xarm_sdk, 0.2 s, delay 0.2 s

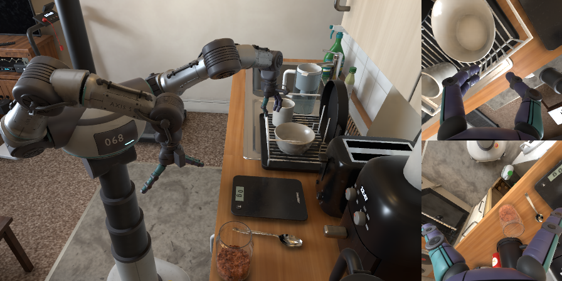R 324 34 233, 0 0 -100, 0 100 0, 83, tips 0 -73 78, 8 72 81, -8 72 81. L 204 496 185, 14 6 -99, -1 -100 -7, 34, tips 0 24 96, 8 -21 97, -8 -21 97. Camera 761 -213 698, -63 51 -59, 63 78 0
right.set_servo_cartesian([324.0, 33.8, 232.6, -180.0, 0.0, 180.0])
right.set_gripper_position(850)
right.move_thumb(0.0, -73.2, 78.3)
right.move_index(7.6, 72.0, 80.8)
right.move_middle(-7.6, 72.0, 80.8)
left.set_servo_cartesian([204.0, 495.9, 184.6, -176.2, -7.8, -1.2])
left.set_gripper_position(350)
left.move_thumb(0.0, 24.4, 96.3)
left.move_index(7.6, -21.2, 96.9)
left.move_middle(-7.6, -21.2, 96.9)

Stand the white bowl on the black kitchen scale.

right.set_servo_cartesian([323.8, 33.8, 232.6, -180.0, 0.0, 180.0])
right.move_thumb(0.0, -72.8, 79.0)
right.move_index(7.6, 72.7, 80.0)
right.move_middle(-7.6, 72.7, 80.0)
left.set_servo_cartesian([246.1, 503.1, 164.9, -175.0, -9.8, -1.8])
left.set_gripper_position(262)
left.move_thumb(0.0, 20.9, 96.1)
left.move_index(7.6, -20.1, 96.6)
left.move_middle(-7.6, -20.1, 96.6)
